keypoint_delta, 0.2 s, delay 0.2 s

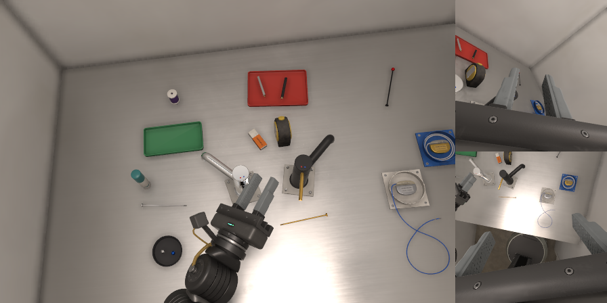R 343 376 116, -17 93 34, 89 0 46, 110. L 6 732 222, 48 2 87, 72 -58 -38, 34. Base. Camera 976, -8 93 37, 100 9 0

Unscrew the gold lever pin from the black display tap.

R500500500 L573578481463502524447484513 B500500500
